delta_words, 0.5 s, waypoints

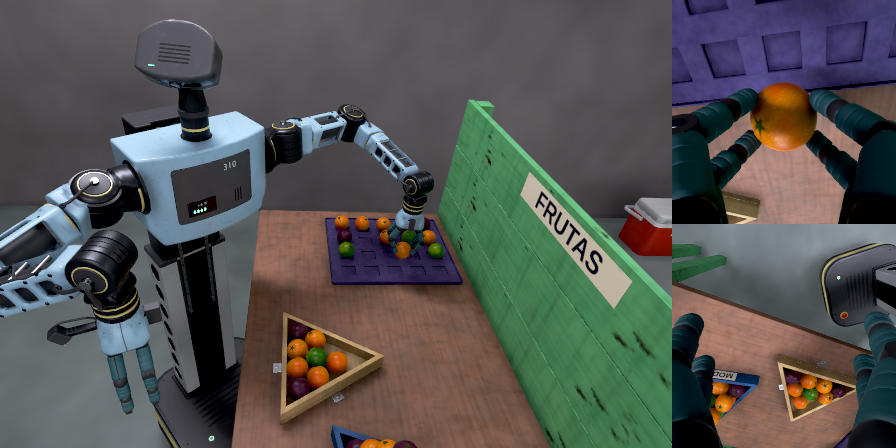R -275 604 412, 0 100 0, -44 0 90, 112, tips 19 -66 131, 19 66 131, -19 66 131, -19 -66 131. L 276 797 1012, -3 100 -6, 100 2 -5, 35, tips 19 26 131, 19 -26 131, -19 -26 131, -19 25 131. Base. Camera 928, 5 58 81, 100 -8 0

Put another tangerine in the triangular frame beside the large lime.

R right 0 L left 116 up 3 near 180 tipnear 7 cw 15 tipleft 3 close 15t500495499i500509498m500508498r500491498 B500500500
